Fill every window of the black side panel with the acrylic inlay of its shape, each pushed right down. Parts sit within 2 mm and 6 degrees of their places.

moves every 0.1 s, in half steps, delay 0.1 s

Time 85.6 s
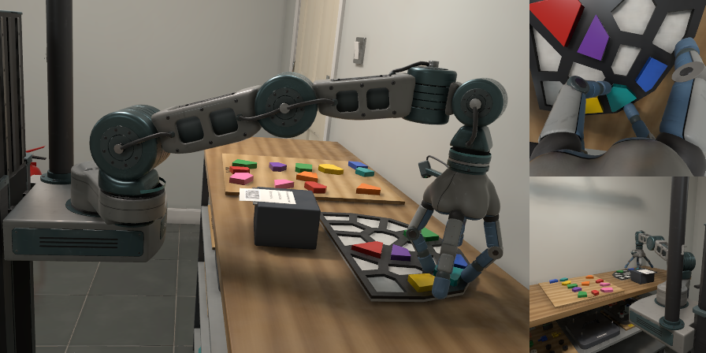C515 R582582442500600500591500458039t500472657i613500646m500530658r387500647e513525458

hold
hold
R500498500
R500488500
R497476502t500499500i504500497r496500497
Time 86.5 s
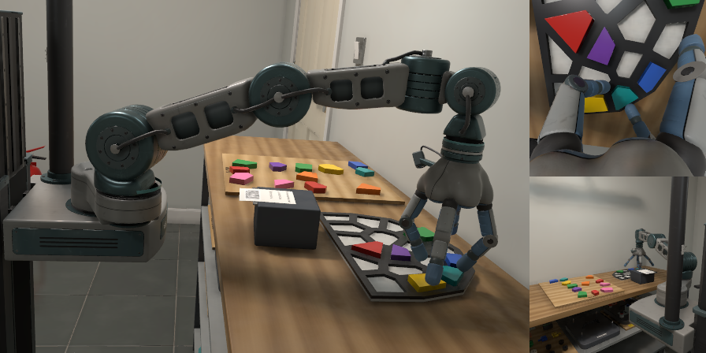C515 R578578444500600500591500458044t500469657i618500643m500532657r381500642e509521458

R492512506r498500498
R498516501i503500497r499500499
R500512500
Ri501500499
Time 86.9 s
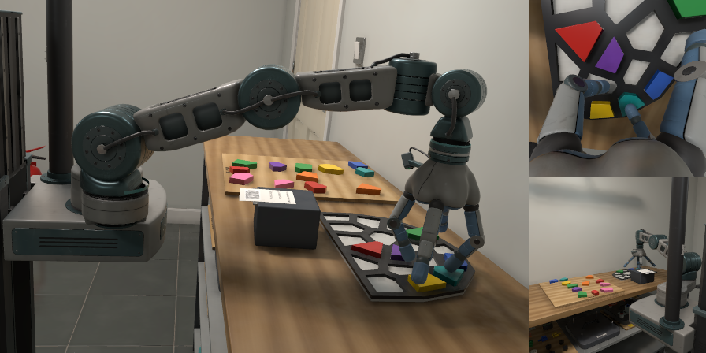C515 R575580445500600500591499458044t500468657i623500639m500531657r376500638e506523458

hold
hold
R500478507t500512500m500490501
R501450522502498499500
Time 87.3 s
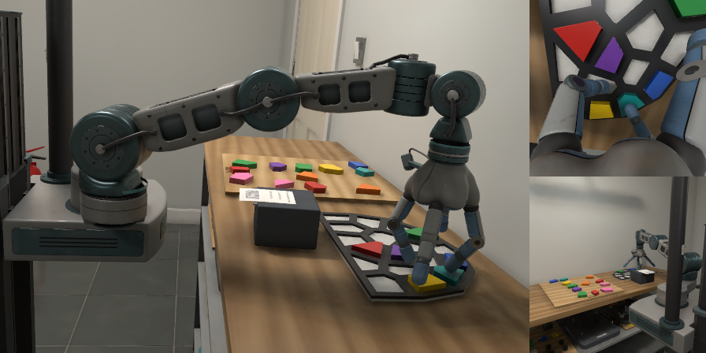C515 R575579445500600500591499458043t500469657i624500638m500531657r376500638e506523458

R500440556501494494500t500511500m500488500
R500450590501492494500t500503499i499500502m500495498r501500501
R502472616501490492500t500502500i500500501m500496500r500500499
R502490628500488490500t500503499i498500502m500496499r501500501
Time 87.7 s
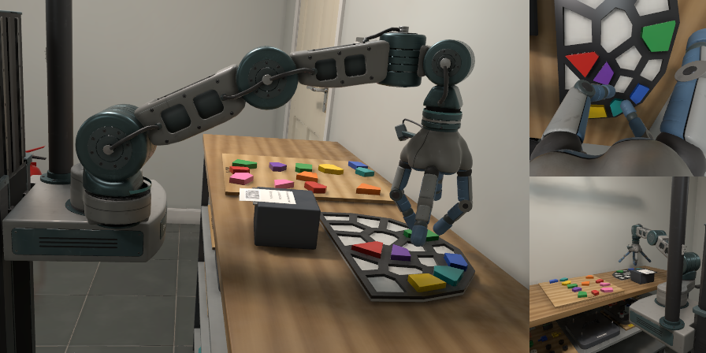C515 R576568464505600501593495463019t500481657i624500638m500520657r377500639e503516467

R501498629499486488500t500501500i500500499m500498500r499500499
R502500631501486487500t500502499i499500501m500497498r501500501
R502502631501486487500t500499501i501500499m500500501r500500499
R501500629501484487500i501500499
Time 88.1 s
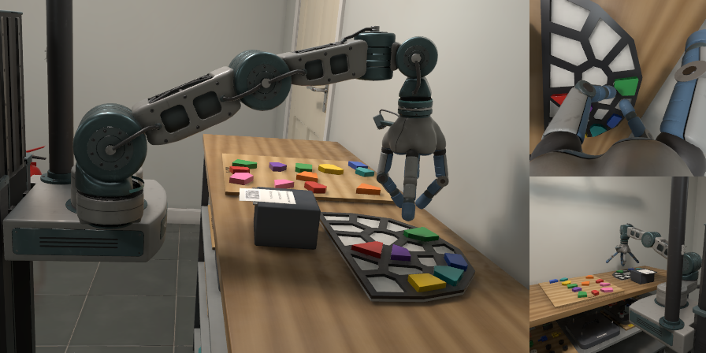C515 R576568492514599501595487472015t500483657i623500639m500517656r377500639e500519480

R503500633501482484500m500501501r499500499
R503500633500482483500
R501500629498484484500r500500501
R502498631498484484500r500500501
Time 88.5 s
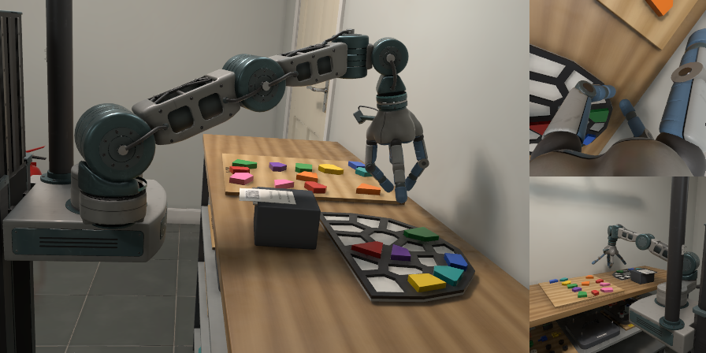C515 R577568517524597503596477484017t500482658i624500638m500518657r376500638e498521490

R502500631498484484500
R502500631497484482500
R502500631496484483500
R502500631497486485500
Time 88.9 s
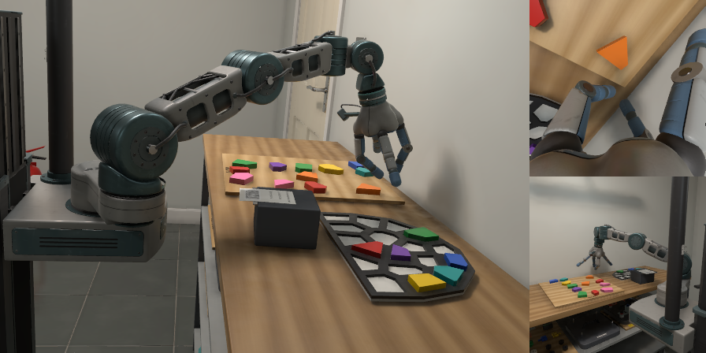C515 R578568549536593505593464497017t500482658i624500638m500518657r376500638e497519508

R502500631497486485500
R501500629495486486500
R501500626496488488500e511504592
R501502619497490490500
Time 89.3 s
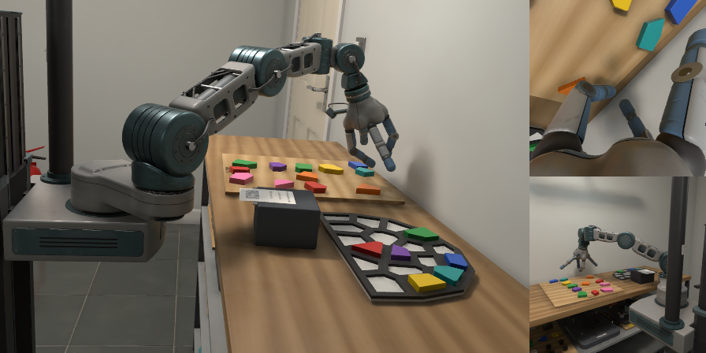C515 R578568577544590506589456507017t500482658i624500638m500518657r376500638e500518527

R501504602497492490500
R500510583499494491500
R500520556
R502528530500498497500
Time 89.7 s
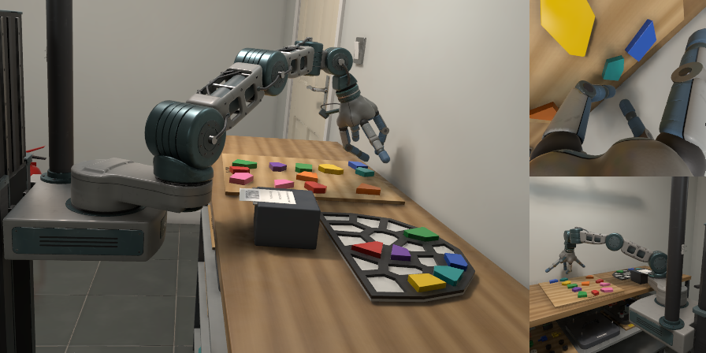C515 R579570594548587507587451512017t500482658i624500638m500518657r376500638e501519540

R501520512
hold
hold
hold
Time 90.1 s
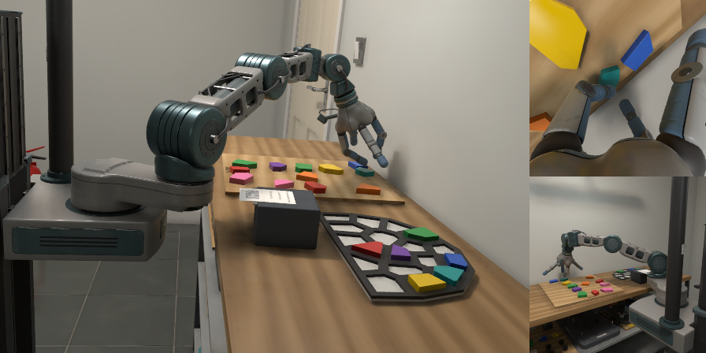C515 R579573597549587507586451512017t500482658i624500638m500518657r376500638e501522542

R500512500
R500522500
R500524500e500520497
R499518498e501520502
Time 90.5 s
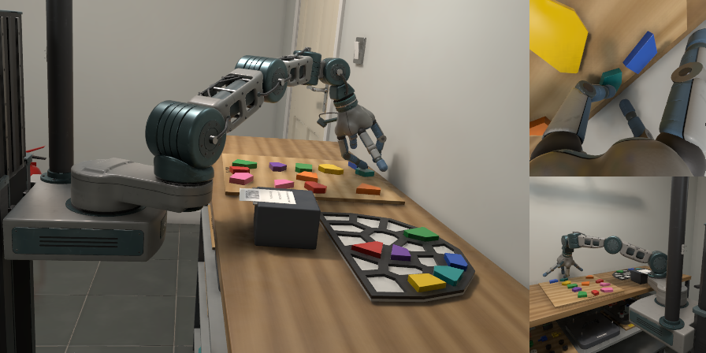C515 R579576597549587507586450512016t500482658i624500638m500518657r376500638e501524542

R498510497e500508497
R498506494
R496504488
R490504483t500496501
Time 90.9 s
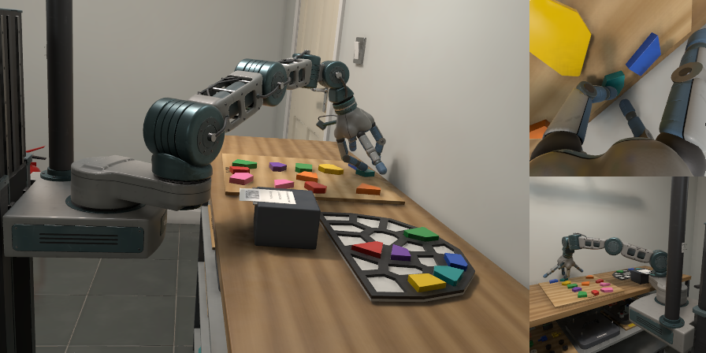C515 R578577595549587508586450512013t500486656i624500638m500518657r376500638e501525540

R487504478t500495502
R483504473t500494502
R484502474t500493503
R486504480498500501500t500493503
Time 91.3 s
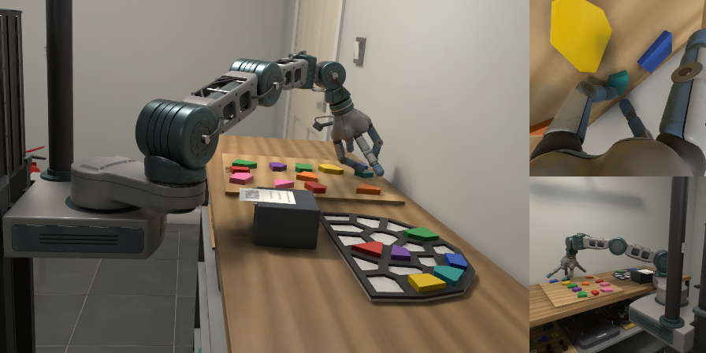C515 R575577591549587508586450512014t500485656i624500638m500518657r376500638e498525535

R491504487t500493503
R496502491t500493503
R498494494t500493503
R499484498496498505500t500489503m500504500
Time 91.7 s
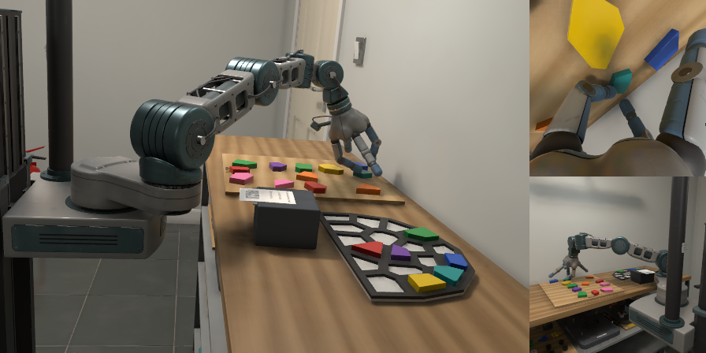C515 R574577589549587507586450512016t500483657i624500638m500518657r376500638e497524533

R496482501492488516500t500490502
R495486503487480526500t500495500m500506500
R497494502486478532500t500499498m500506500
R498500504487476534500t500500498m500506500
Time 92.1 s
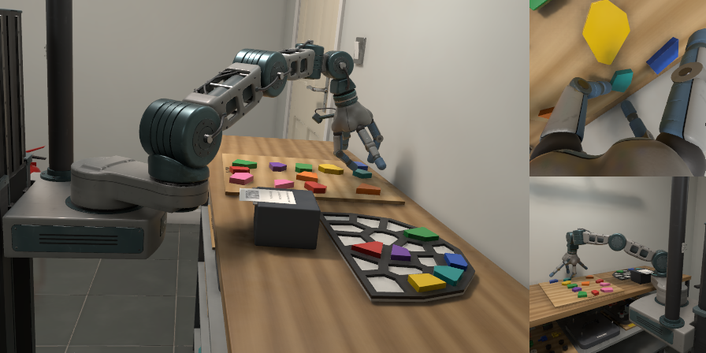C515 R573574589533594505591467526032t500473659i624500638m500523657r376500638e503518537

R498504501489476533500t500497499m500507500
R500504500490476531500t500496500m500506500
R503508500491476533500
R503512500495478531500
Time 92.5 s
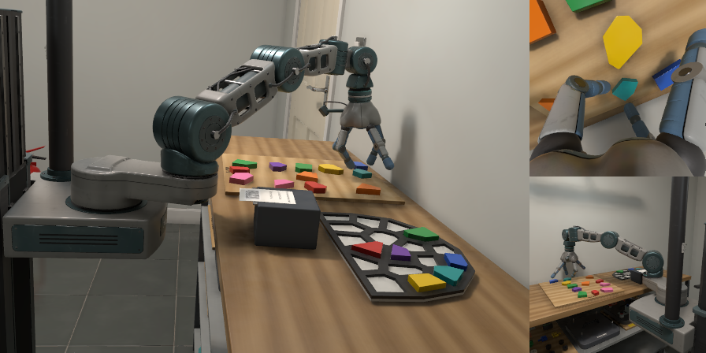C515 R572575589509600501589492545042t500469658i624500638m500530657r376500638e512517544

R503510498497486520500m500501500
hold
hold
hold
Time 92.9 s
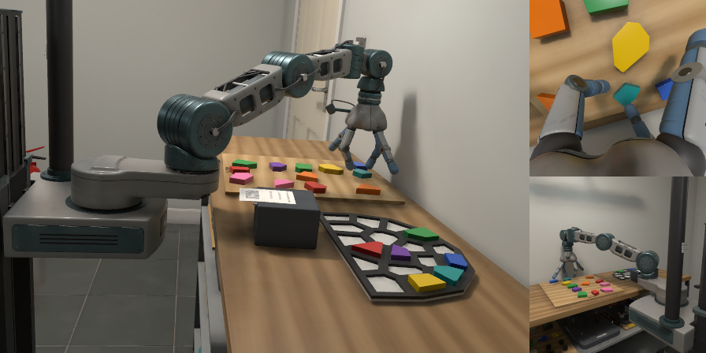C515 R572576589500600500586500551044t500469658i624500638m500531657r376500638e516520547

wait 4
R500500500
hold
hold
R509488509500494500500
R515480518500490500500
R512496521500490500500
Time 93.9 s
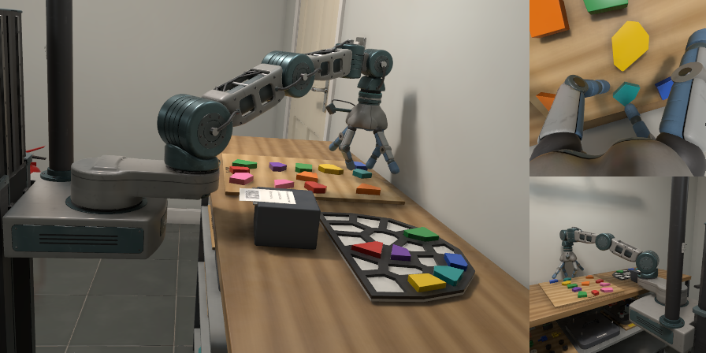C515 R573575589500600500585500552044t500469658i624500638m500531657r376500638e516519548

R510516515500492500500
R510514503
R502506503
hold
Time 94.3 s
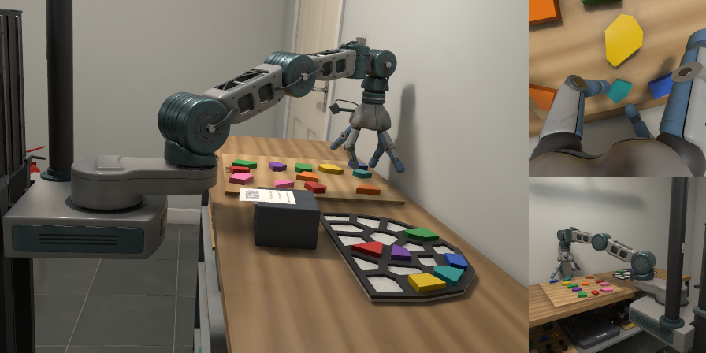C515 R575576593500600500582500557044t500469658i624500638m500531657r376500638e517520552

hold
hold
hold
R499506498500508500500
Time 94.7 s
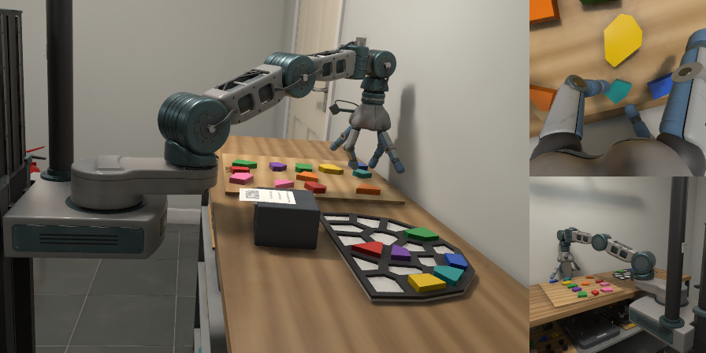C515 R575577593500600500582500557044t500469658i624500638m500531657r376500638e517520552

R496514498500516500500
R497516500500514500500
R499514498
R500512500
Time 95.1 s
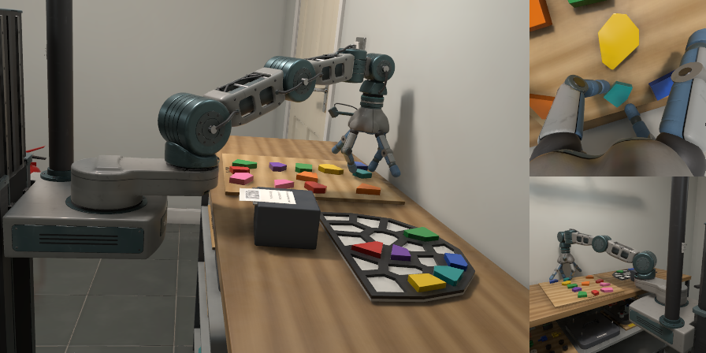C515 R574579593500600500587500550044t500469658i624500638m500531657r376500638e517523552

hold
R500502500
hold
Rt500506500m500495500
hold
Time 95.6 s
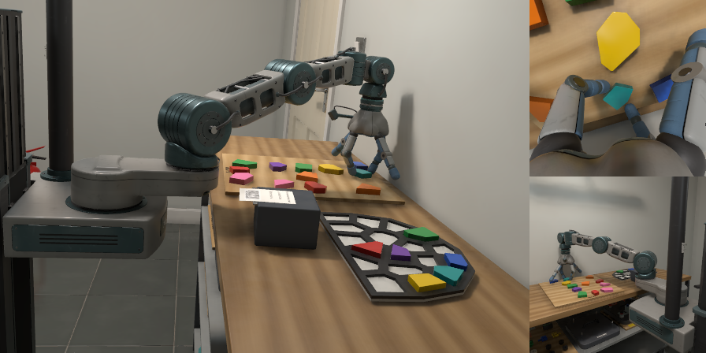C515 R574581593500600500587500550043t500469658i624500638m500531657r376500638e517524551

Rt500506500m500495500
Rt500504500m500495500
Rt500503499m500497499
Rt500503498i497500503m500496498r502500502
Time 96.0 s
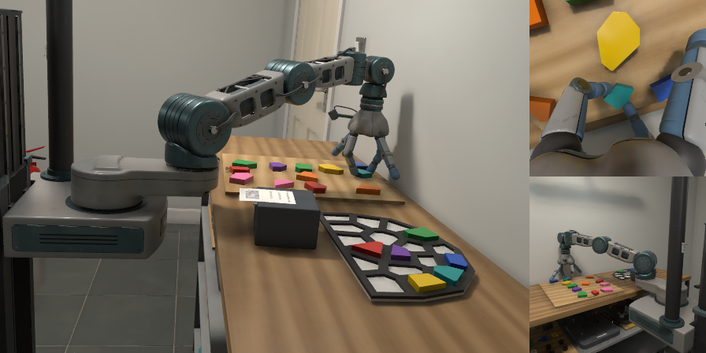C515 R574580593500600500587500550033t500475658i624500638m500527658r376500638e517524551

Ri496500504r504500503
Ri496500504r504500504
Ri497500503r504500504
Rr505500504
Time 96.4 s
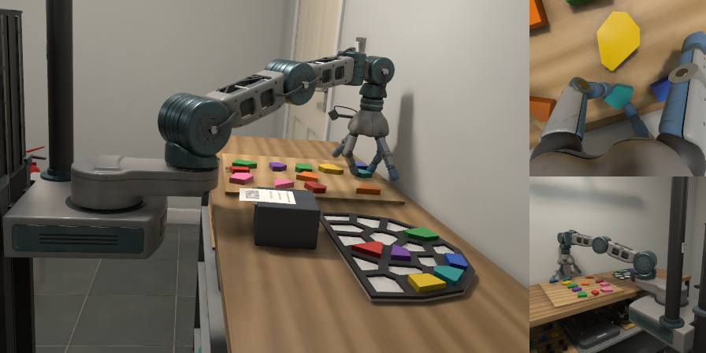C515 R574581593500600500587500550033t500475657i620500642m500527658r380500642e517524551

Ri498500501r502500502
R500488500
R500466500i498500501r501500501
R494450482500502500500i495500503r500500499
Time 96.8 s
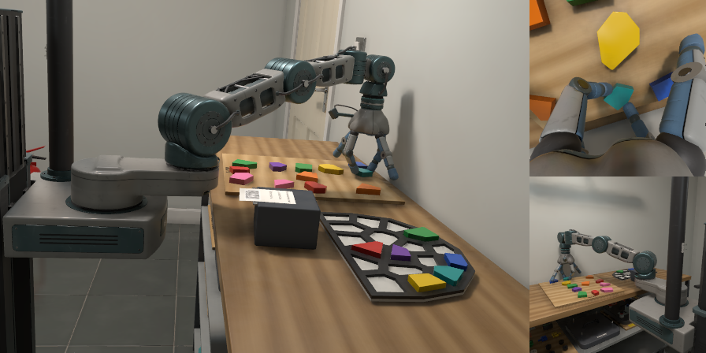C515 R575577593500600500587500550033t500475657i617500643m500527658r383500644e517521552

R489446449500506500500
R489456412500510500500
R492478388500512500500
R497494377500514500500
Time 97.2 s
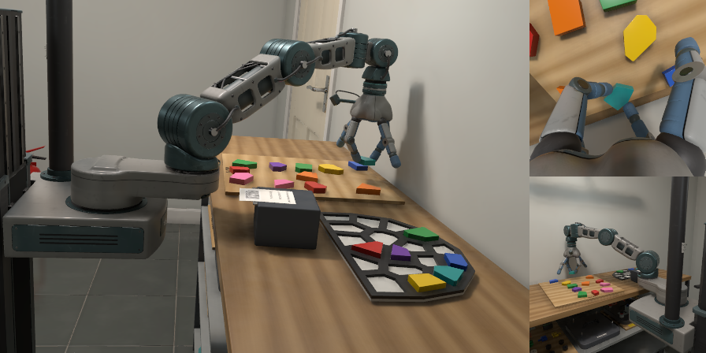C515 R573569580500600500589500545033t500475657i613500646m500527658r383500644e515513543

R502500371501518502500
R508500372500520503500
R511500374498520501500
R514500375498520501500
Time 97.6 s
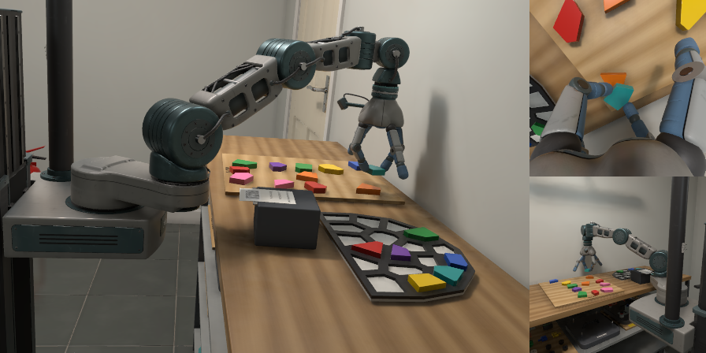C515 R574569549501600500595499531033t500475657i613500646m500527658r383500644e513513517

R516500374501522502500
R518500372501522502500
R516500374498522501500
R517500375498522501500
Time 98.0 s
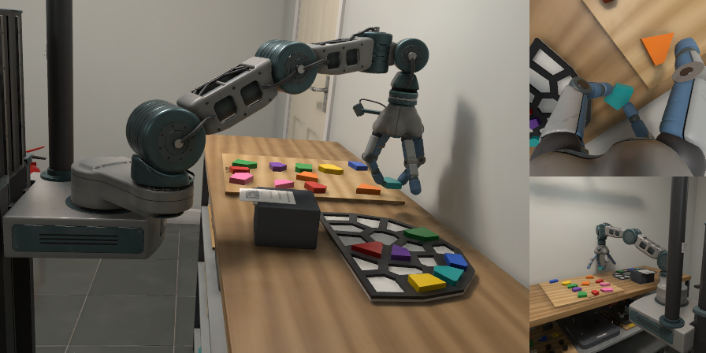C515 R577569525500600501599500517033t500475657i613500646m500527658r383500644e512513504

R520502376500522500500
R521502375500520500500
R524500375498518501500
R529500382497516500500
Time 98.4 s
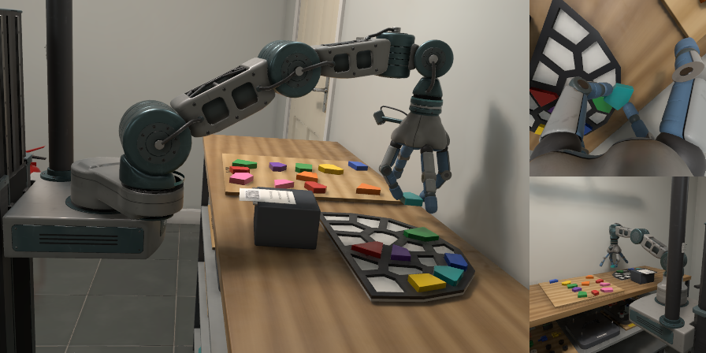C515 R582569494499600500600501500033t500475657i613500646m500527658r383500644e514513486

R531504392499514498500
R531512409500512500500
R531526429500510500500
R525536455t500502500m500495498
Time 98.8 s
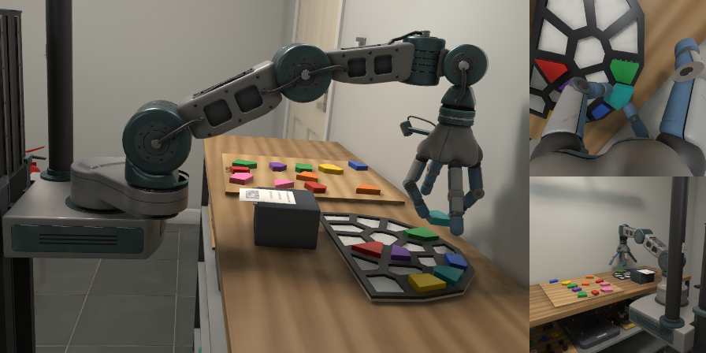C515 R589572474499600500600501491033t500475657i613500646m500527658r382500644e520516478

R511536477499502498500
R503526493499502498500
R500512500
hold
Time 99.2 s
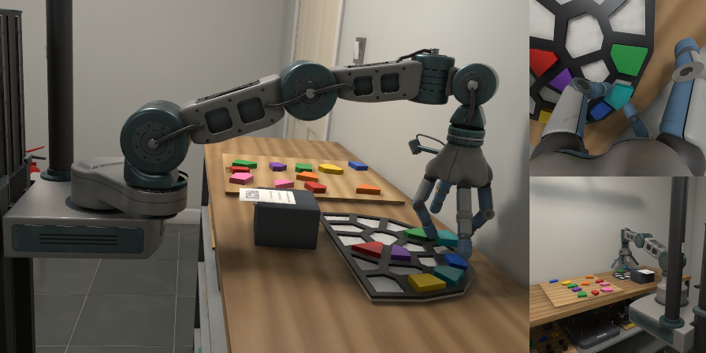C515 R590577471500600500599500489033t500475658i613500646m500527657r382500644e521521476

R500500500
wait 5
R500504500
R500510500500498500500
R500512500
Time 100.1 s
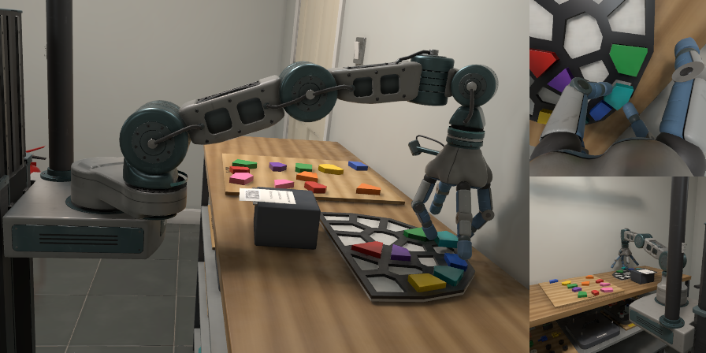C515 R591578471500600500599500489033t500475658i613500646m500527657r382500644e521521476

R500512500
R500512500
R500512500
R500508500
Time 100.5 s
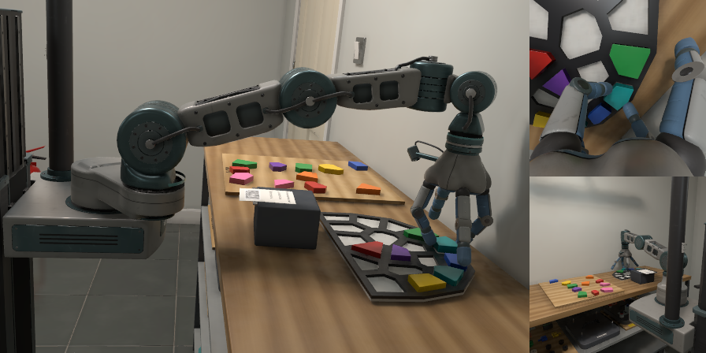C515 R591581471500600500599500490033t500475658i613500646m500527657r382500644e521525476

hold
hold
Rt500501499m500498499
Rt500499500m500499500
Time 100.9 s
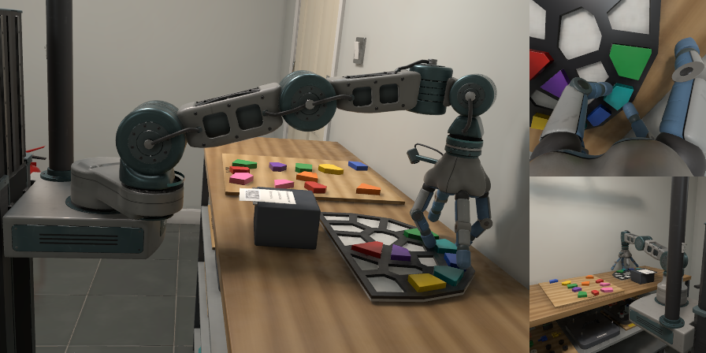C515 R591581471500600500599500490033t500475658i613500646m500527657r382500644e521525476

Rt500498500m500502500
Rt500497500m500503500
Rt500497500
Rm500501500
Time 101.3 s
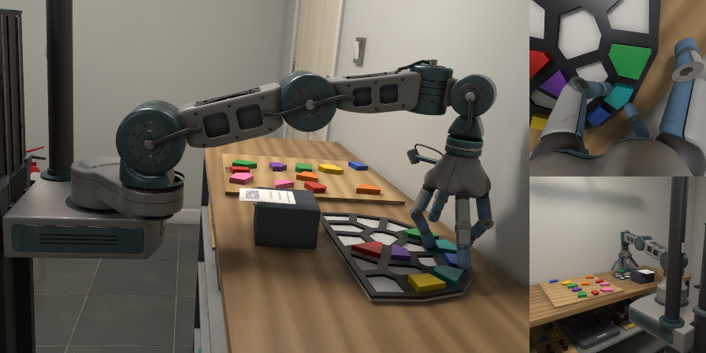C515 R591582471500600500599500490037t500473657i613500646m500529657r382500644e521525476

R498492501t500497501m500499500
R498480501t500497501
R488478501t500498500i504500498r498500498
R469486505i506500496r496500496
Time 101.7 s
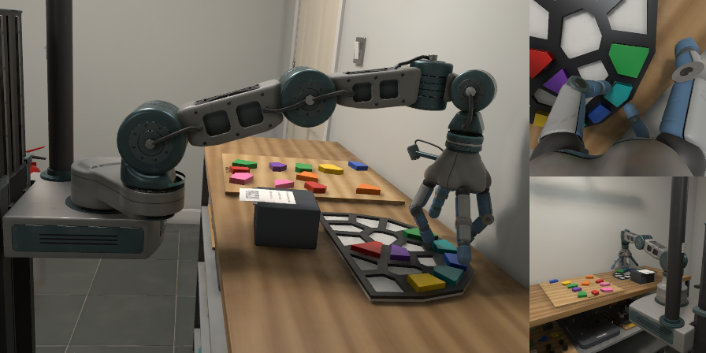C515 R590579471500600500599500490040t500470658i614500646m500529657r382500644e520522476

R461492503t500500499i507500495r495500496
R469498505i507500495m500501500r496500496
R483508504r497500497
R494516502i503500497
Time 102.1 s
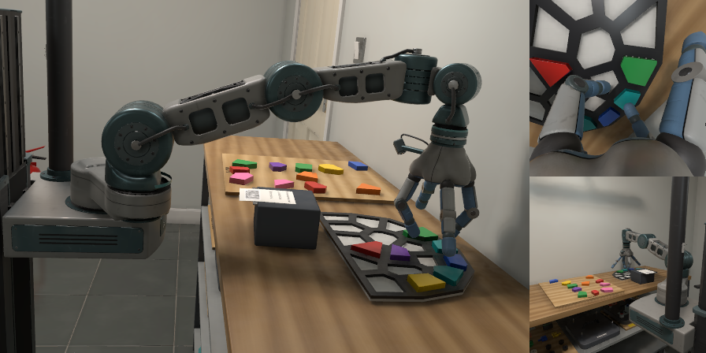C515 R583578472500600500599500490040t500470657i622500640m500529657r377500639e514522474

R497514500
R500508500
hold
hold
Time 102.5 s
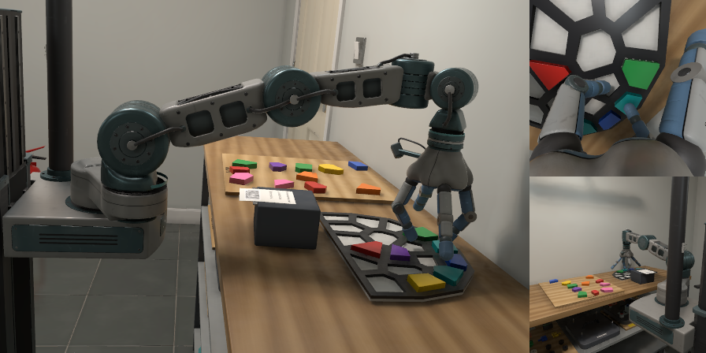C515 R583580472501600500599499490040t500470657i623500639m500529657r376500639e514524474

R496478508t500497500m500505501
R489450520m500506501
R473442551m500504500
R455454581m500501500
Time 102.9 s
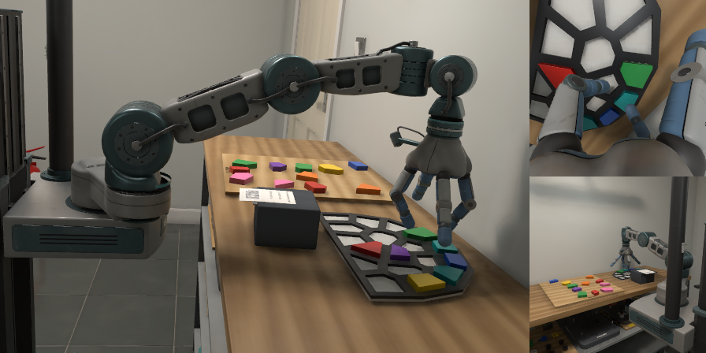C515 R580572477500600500599500490047t500468657i623500639m500534658r376500639e511516477

R444472601500502500500
R438488610m500499500
R436498614
R436500617e464496560
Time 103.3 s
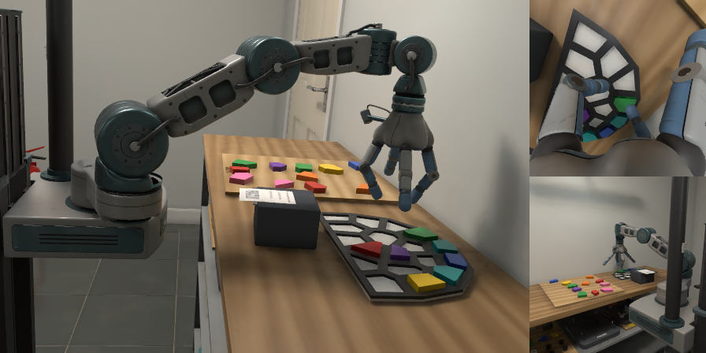C515 R569568498501600500599499489047t500467657i624500639m500533657r376500639e504512484

R436500617501502502500
R436502617
R436500614500502503500
R437500616
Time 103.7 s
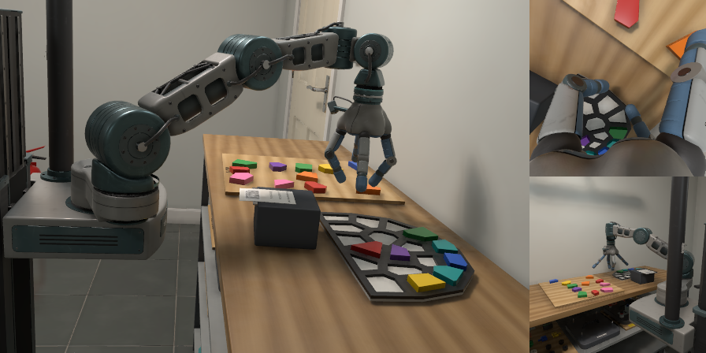C515 R555568523501600500599499487047t500467657i624500639m500533657r376500639e496512496

R437502616
R436500614500502500500
R436500614
R437500616
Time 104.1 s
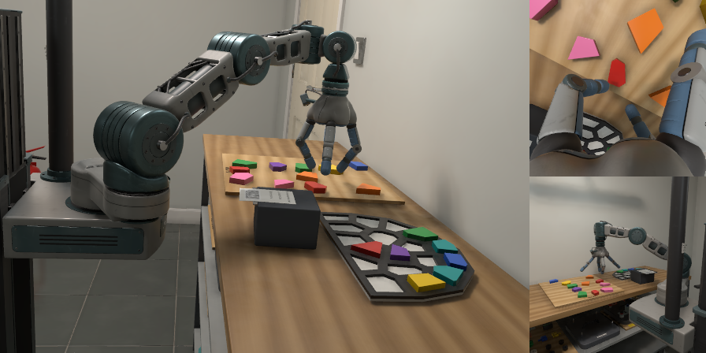C515 R541568548500600500599499486047t500467657i624500639m500533657r376500639e490512509

R437500616
R437500616501502502500
R438500610
R444502604
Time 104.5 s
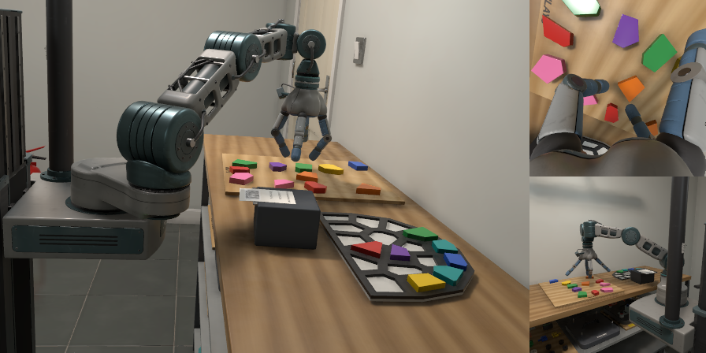C515 R526568575500600499599500485047t500467657i624500639m500533657r376500639e486512528

R452514588
R463528568
R479536539502500499500
R492536516
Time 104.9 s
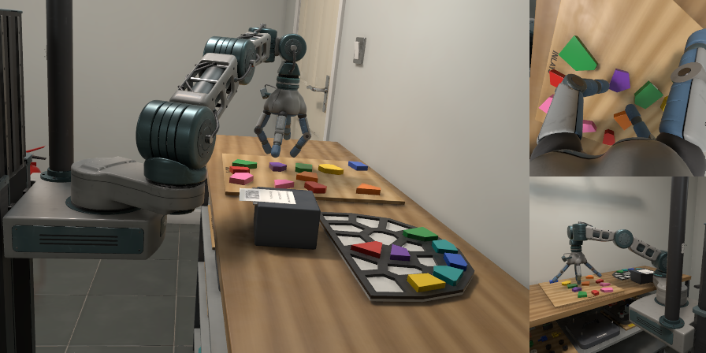C515 R518572590500600499599500485047t500467657i624500639m500533657r376500639e484515537

R498524504
R500508500
hold
hold
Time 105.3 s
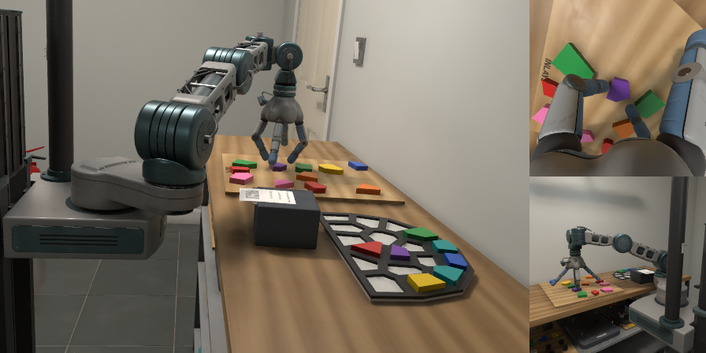C515 R517577591500600500599500485047t500467657i624500639m500533657r376500639e483520539

hold
R500508500
R500516500
R500518500
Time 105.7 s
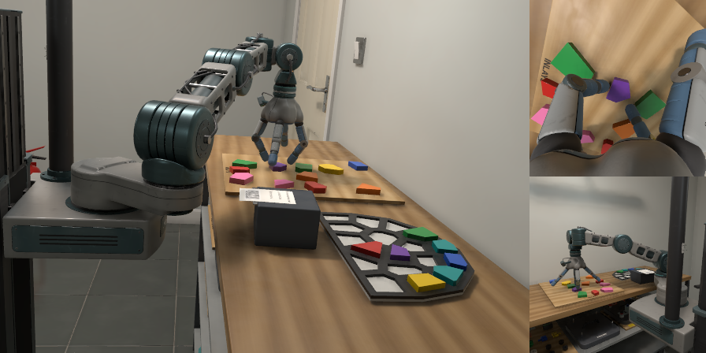C515 R517578591500600500599500485047t500467657i624500639m500533657r376500639e483522539

R500514500
R500510500
R500506500
hold
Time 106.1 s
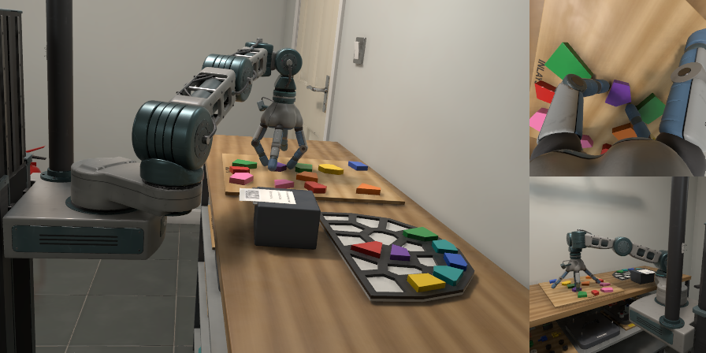C515 R517581591500600500599500485047t500467657i624500639m500533657r376500639e483524539

hold
Rt500504500m500495500
hold
Rt500504500m500495500
Rt500504500m500495500
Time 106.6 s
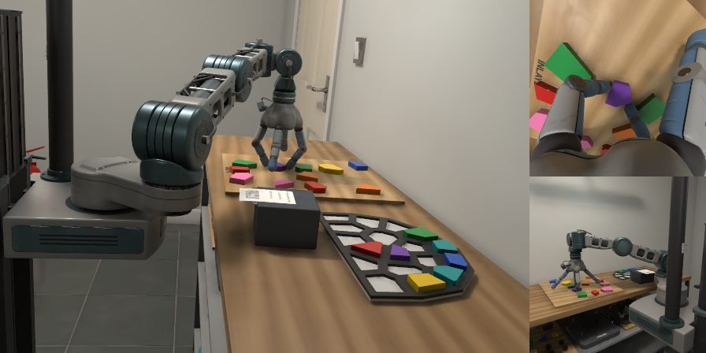C515 R517581591500600500599500485040t500470657i624500639m500530657r376500639e483524539

Rt500504500m500495500
Rt500501500m500497499
Rt500501499i498500502m500496498r502500502
Ri497500503r504500503
Rt500504499i496500504m500495498r504500504
Rr504500503
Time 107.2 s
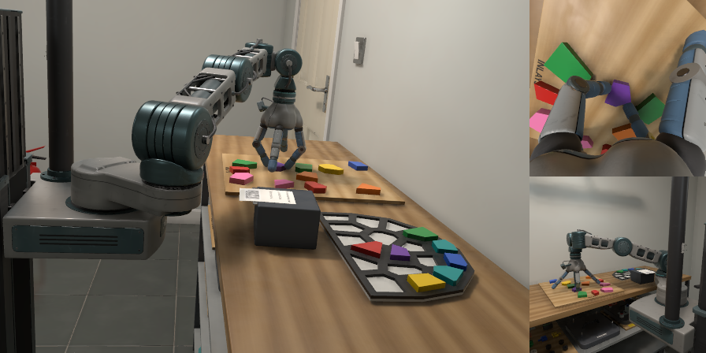C515 R517581591500600500599500485036t500472657i621500641m500527657r380500641e483524539

Ri498500502r505500504
R500496500
R500478500i499500501r504500503
R501454494
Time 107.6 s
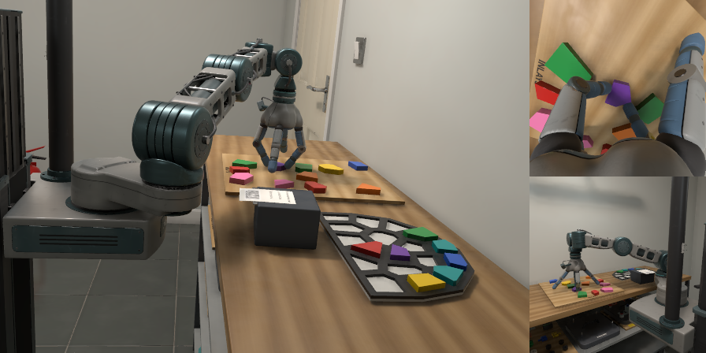C515 R517580591500600500599500485035t500473658i619500643m500527657r384500645e483524539

R512434475500504500500
R524428451500510500500
R538440422500514500500
R549460399500516500500
